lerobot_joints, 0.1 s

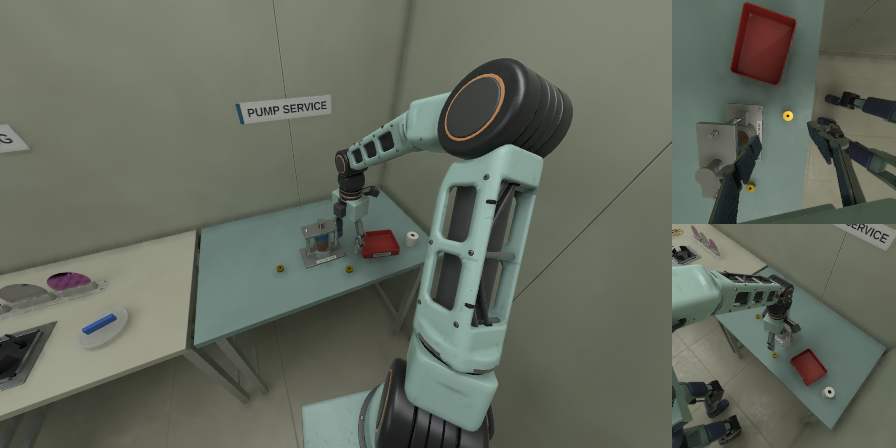R joints 34 32 41 103 -25 55 -102, 510 -19 158, 0 -1 -100, -86 -50 0, 80. Torso joints 397. Base. Camera 2 119 691, 74 -14 -66, -19 -98 0
{"j1.pos": 33.5, "j2.pos": 31.7, "j3.pos": 41.0, "j4.pos": 103.1, "j5.pos": -25.3, "j6.pos": 54.9, "j7.pos": -101.9, "grip.pos": 58, "t1.pos": 397.5, "forward.pos": 0.0, "left.pos": 0.0, "turn_left.pos": 0.0}

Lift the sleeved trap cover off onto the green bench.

{"j1.pos": 30.4, "j2.pos": 30.7, "j3.pos": 40.8, "j4.pos": 96.1, "j5.pos": -22.4, "j6.pos": 62.1, "j7.pos": -96.9, "grip.pos": 60, "t1.pos": 397.4, "forward.pos": -0.2, "left.pos": 0.1, "turn_left.pos": 0.0}
